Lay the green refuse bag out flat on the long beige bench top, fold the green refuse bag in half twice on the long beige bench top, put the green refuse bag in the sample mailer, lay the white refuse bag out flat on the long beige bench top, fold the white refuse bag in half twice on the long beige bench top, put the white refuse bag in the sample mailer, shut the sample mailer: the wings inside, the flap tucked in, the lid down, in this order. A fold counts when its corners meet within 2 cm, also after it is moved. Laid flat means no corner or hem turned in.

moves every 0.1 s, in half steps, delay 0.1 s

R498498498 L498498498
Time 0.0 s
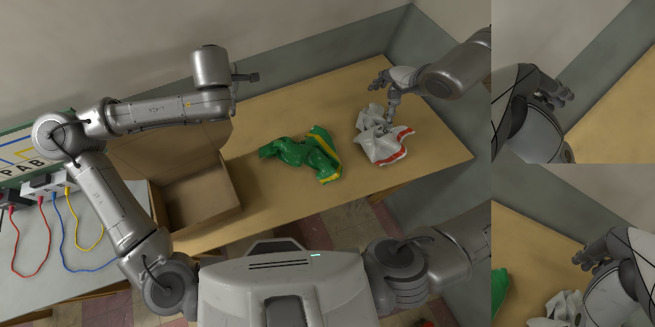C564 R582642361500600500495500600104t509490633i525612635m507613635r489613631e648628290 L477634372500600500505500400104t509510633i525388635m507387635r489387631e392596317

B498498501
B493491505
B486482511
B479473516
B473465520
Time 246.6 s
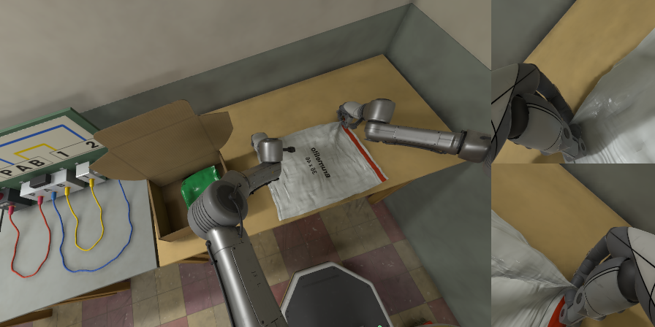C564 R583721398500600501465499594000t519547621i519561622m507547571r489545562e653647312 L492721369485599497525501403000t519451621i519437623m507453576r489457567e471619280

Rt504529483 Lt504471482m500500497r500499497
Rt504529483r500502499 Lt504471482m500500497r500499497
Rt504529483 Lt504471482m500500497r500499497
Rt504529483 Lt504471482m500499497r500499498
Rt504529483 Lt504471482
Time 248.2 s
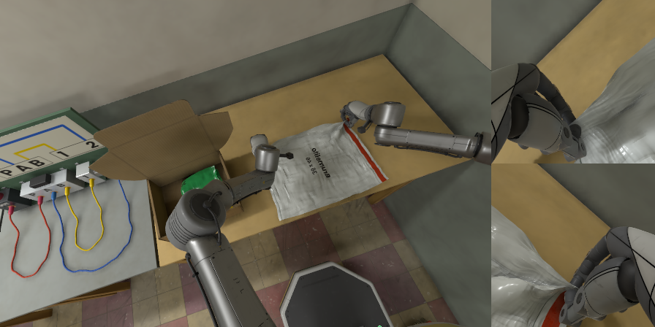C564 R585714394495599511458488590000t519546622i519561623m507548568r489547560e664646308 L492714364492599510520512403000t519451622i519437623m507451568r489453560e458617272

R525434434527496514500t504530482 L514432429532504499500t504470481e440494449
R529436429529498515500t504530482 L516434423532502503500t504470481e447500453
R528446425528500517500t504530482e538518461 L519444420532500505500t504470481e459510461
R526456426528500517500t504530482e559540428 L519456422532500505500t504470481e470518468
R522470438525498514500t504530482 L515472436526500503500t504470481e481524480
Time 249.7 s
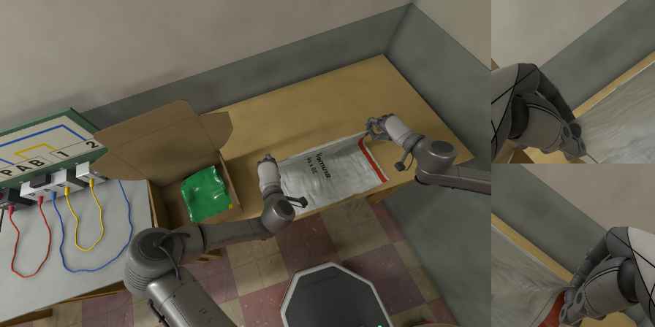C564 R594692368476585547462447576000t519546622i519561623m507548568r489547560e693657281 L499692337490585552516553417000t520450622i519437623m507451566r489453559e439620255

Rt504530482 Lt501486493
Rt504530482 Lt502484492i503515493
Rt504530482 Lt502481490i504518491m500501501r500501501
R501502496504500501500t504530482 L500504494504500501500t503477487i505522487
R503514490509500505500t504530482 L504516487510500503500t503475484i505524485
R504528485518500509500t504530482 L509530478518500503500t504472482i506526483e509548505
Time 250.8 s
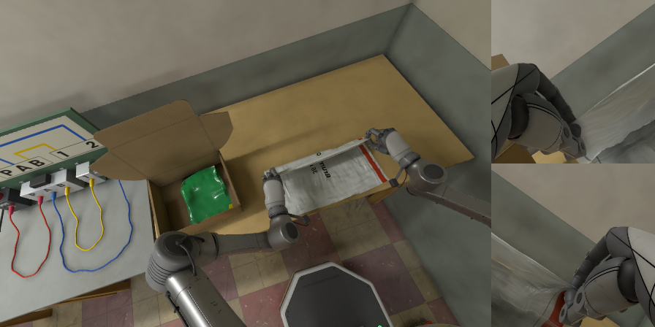C564 R595701364467568565470427561000t519546622i519561623m507548568r489547560e685686258 L502703330487569571512573432000t520451622i519438622m507452568r489454560e442639255

R515542469513502506500t504530482 L511530462518500503500t503473484i505525485e514558487
R518534461507502504500t504530482e313582385 L512522460512500501500t503475485i505524486r500500499e505556476
R515522454t504530482e388538419 L511518455t503479489i504519490m500499499r500499498e498546472
R514510458t504530482e456512450 L512510458t502485492i503514493r500499499e497532476
R513506468t504530482e485504466 L512506466t501486493i502513494e497524480
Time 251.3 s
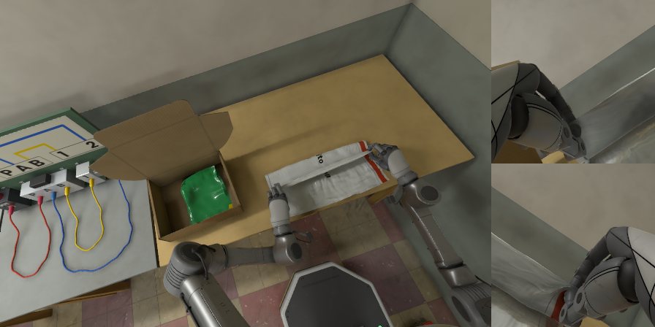C564 R599711355464558573475418552000t519546622i519561623m507548568r489547560e645714224 L506711319486557581510582444000t519451622i519438623m507451567r489453559e445655251

R508504481502500501500t504530482e493502481 L508504479t501486493i502513494e498516487
R502502492t504530482e499500496 Lt502486493m500501501e498508493
Rt504530482e499500502 Lt502486493r500501501
Rt504530482 Lt502486493
Rt504530482 Lt501486493
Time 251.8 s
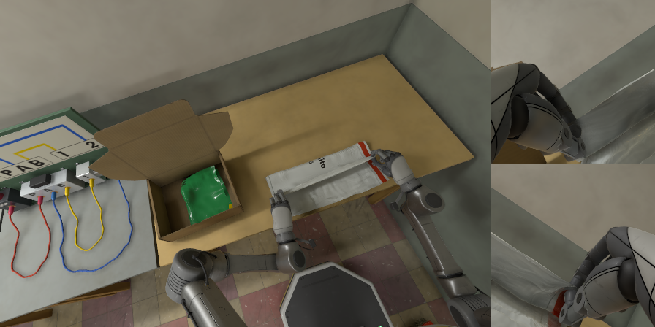C564 R600712351464557574475418551000t519546622i519561623m507548568r489547560e643715219 L507712315486557581510582444000t519451622i519438623m507451567r489453559e445658248

Rt504530482 Lt501486493
Rt504530482 Lt501486493
Rt504530482 Lt501486493
Rt504530482 Lt501486493
Rt504530482 Lt501486493
Rt504530482 Lt501486493
Rt504530482 Lt501486493
R502498499498500499500t504530482 Lt501486493
R503500497493500496500t504530482 L502498494494500500500t501486493
R502500494487500494500t504530482e609470532 L502500492488500499500t501486493
R496492491489498495500t504530482 L502500492482500497500t501486493
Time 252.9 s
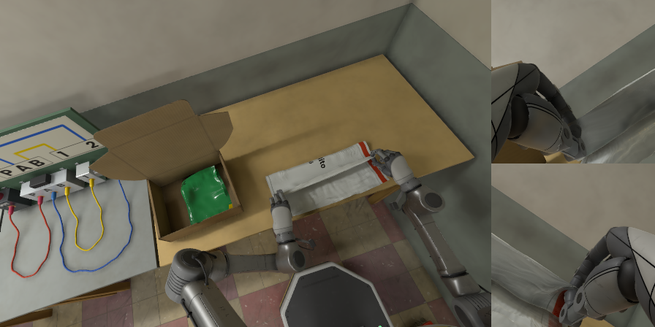C564 R600712351465559572474420553000t519546622i519561623m507548568r489547560e649713220 L507712314486559580510581442000t519451622i519438623m507452568r489454560e444658248

R500494487484498491500t504530482e467510499 L503502490476500497500t501486493
R506504485472500488500t504530482e414526487 L502502486470500495500t501486493
R509512484463502483500t504530482e424518503 L503502484467500492500t502486493
R508508486463500483500t504530482 L504504485465500492500t502483491i503516491
R510508486463500483500t504530482 L506504485462500493500t502484492i503515492e488462507
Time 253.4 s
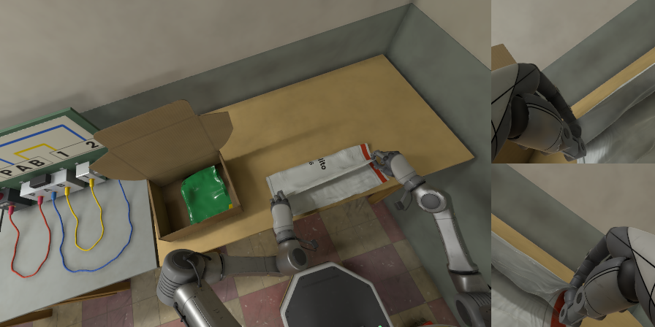C564 R601713347471576559467435568000t519546622i519561623m507548568r489547560e646714222 L508714311489576564513565425000t519451622i519438623m507452568r489454560e441653247

R508506486463500483500t504530482 L506504487462500495500t502481490i503518490e487458509
R507506483464500481500t504530482 L506504485460500495500t503479488i504520488e491458510
R504504485466500482500t504530483i506472481 L504504485462500493500t503476486i503523485e491460508
R504504487469500485500t504529483 L504504487469500493500t503474484i503526483e493464508
R503502488474500488500t504529483i506473481 L503504490474500495500t504472482i506528481
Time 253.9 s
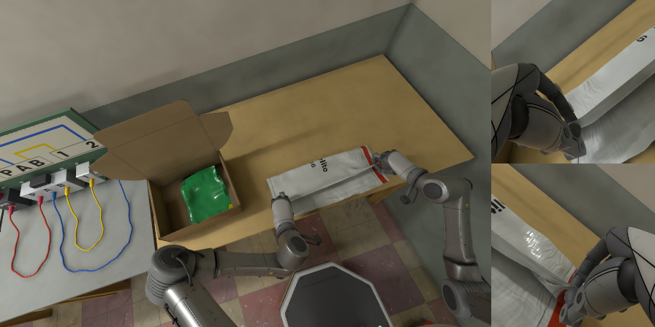C564 R603717342485594531459465584000t519547621i519561623m507548568r489547560e642714231 L510717307494594534516534407000t520450621i520438623m507452568r489454560e438643249

R501500490480500490500t502518490i504481487m500499503r500499502 L502500494482500497500t504471482i506527481
R500498494488498492500t498496498i500499496m500499506r500497507 Lt503473484i505525483
R499498496493498496500t497481501i498513500m500498509r500498506 L501498498498500501500t503476486i505523485
R501498496494500498500t496478502i498516501m500500505r500498508 Lt502481490i503518489m500499499r500499499
R501498496494500498500m500500502 L501498498t501486494i502513493
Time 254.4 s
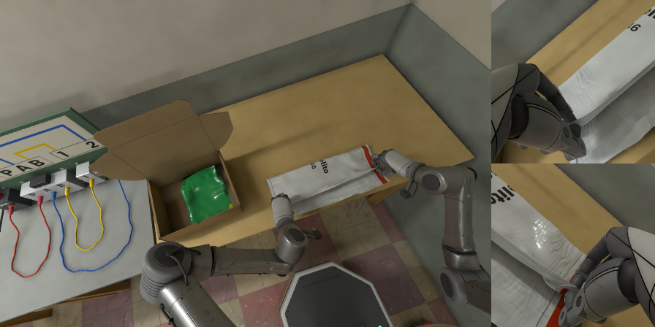C564 R604717340493598516457482588000t518541620i519563621m507547574r489544566e642713239 L510718305496598520517521404000t520450621i519438623m507452568r489454560e438639250

R499498496494500498500t499494500i499504500m500501504 Lt501487494
R499498496495500496500 Lt501487494
R499498496495500496500t500501500 Lt502486494m500500501r500500501
R499498496495500496500 Lt502486494
R501498496494500498500 Lt502486494
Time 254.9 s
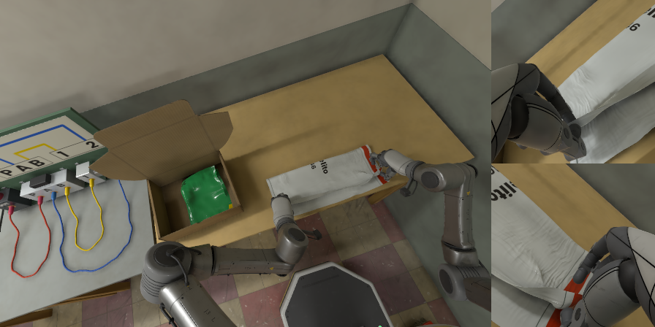C564 R604718339495599511457488589020t516525622i517576623m507547580r489543571e642713241 L510718305496598520517521404000t520451622i519438623m507451567r489453559e438638250

R502498492494500498500 Lt502486494
R504500487494500498500 Lt502486494
R507500477 Lt502486494
R509500469499500498500 Lt502486494
R511500464 Lt502486493
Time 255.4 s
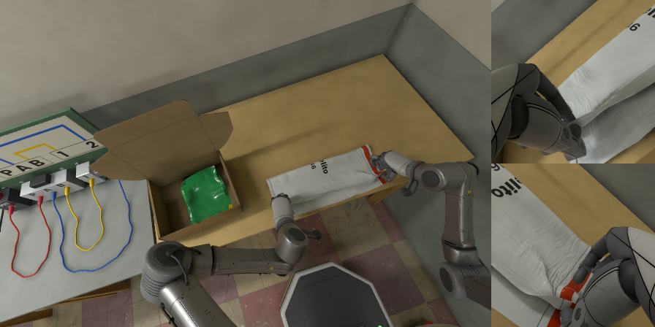C564 R605718336497600506457493590020t516526622i517576623m507547580r489543571e643713241 L510718305496598520517521404000t519451622i519438624m507451568r489453560e438638250

R512500460498500499500 Lt502486493
R512500460 Lt502486494
R514502460496500499500 Lt502486494
R514502460 Lt502486494r500501500
R513500462 Lt502486493
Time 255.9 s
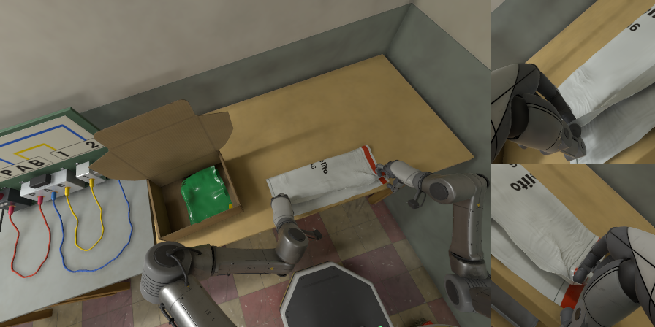C564 R608718327498600505457494590020t516526622i517576623m507547580r489543571e645714233 L510718305496598520517521404000t520451622i519438624m507451568r489453560e438638250

R511496468503498503500e516498467 Lt502486493
R509490478511498505500 Lt502486494
R509480490520500510500 Lt502486494
R506472500527500514500 Lt502486494
R505468506531500515500 Lt502486493
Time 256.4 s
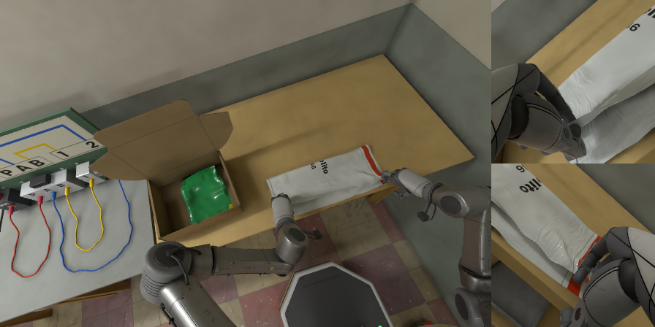C564 R611716320494599512456487589020t516526622i517576623m507547580r489543571e647714222 L510718305496598520517521404000t520450622i519438624m507451568r489454560e438638250

R506468508533500516500 Lt502486493
R507474506529500515500 Lt502486494
R505480506522502511500e502498471 Lt502486494
Re504498487 Lt502486494
R502496501504500501500 Lt502486493
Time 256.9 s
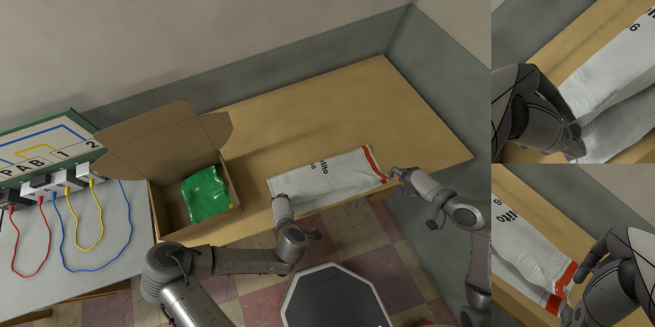C564 R611709323482591536460459582020t516526622i517576623m507547580r489543571e647713211 L510718305496598520517521404000t520450622i519438624m507451568r489454560e438638250

Lt502486493
Lt502486494
Lt502486494
Lt502486494
Lt502486493
L502498499t502486493
Lt502486494
Lt502486494
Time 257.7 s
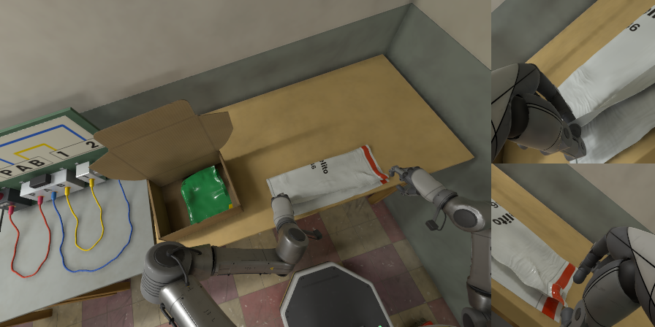C564 R612708323482591538460458582020t516526622i517576623m507547580r489543571e648713211 L510718305496598520517521404000t520451622i519438624m507451568r489454560e438638250

Lt502486494
Lt502486493
L501498496t502486493
L503498490t502486494
L504498485t502486494
L504498480t502486494
L503500482498500499500t501489495i502512494m500501501r500500501
L503500488496500499500t499503498i501502497m500501505r500502505
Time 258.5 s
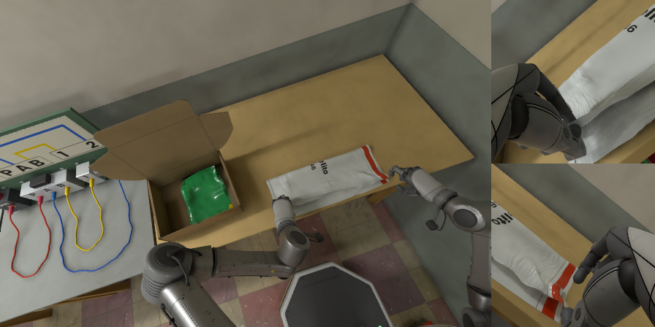C564 R612708323482591538460458582020t516526622i517576623m507547580r489543571e648713211 L511717303496598520517521404000t520450622i519438624m507451568r489454560e438639250

L504498493494500498500t497517500i499492499m500501507r500502508
L504498495494500498500t496522501i498488500m500501510r500500507
L501498496494500498500t497518501i498488501r500501506
L501498496494500500500i499495501m500501504
L502498499494500500500t500502500m500500502
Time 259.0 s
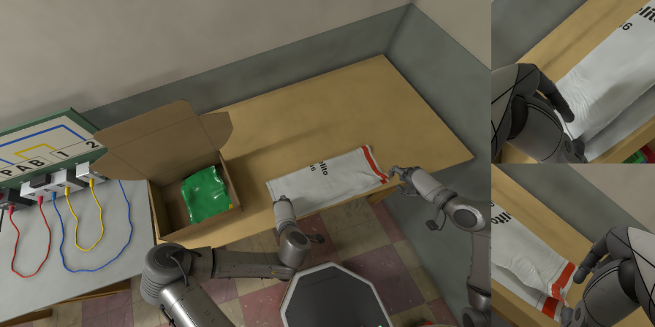C564 R612708323482591538460458582020t516526622i517576623m507547580r489543571e648713211 L512718300497599516517516403015t516471622i517426623m507453578r489455569e437639250

L502498499494500498500
L501498496494500498500e500486506
L501498496494500498500
L502500494494500500500
L502498492494500500500
